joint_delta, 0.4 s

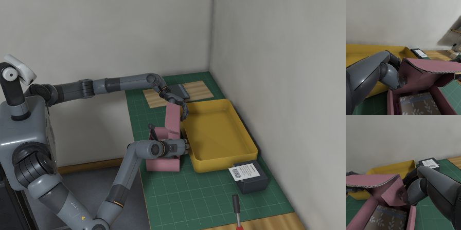R joints 26 34 -30 116 21 -59 92, 631 -52 923, 27 74 -62, 94 -35 0, 10, tips 17 38 120, 25 63 123, 6 66 123, -14 67 121. L joints 51 48 -34 76 105 -55 18, 697 126 920, -23 -76 -61, -96 28 1, 9, tips 17 -39 120, 25 -62 123, 6 -65 123, -14 -66 121. Torso joints 553. Base. Camera 266 -1124 1912, 25 77 -59, 95 -31 0

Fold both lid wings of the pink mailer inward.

R512488493483494501502490t502516495i499486496m500491499r501492500 L504494494506493506510491t502487496i499513497m500508499r500505500 B500500500
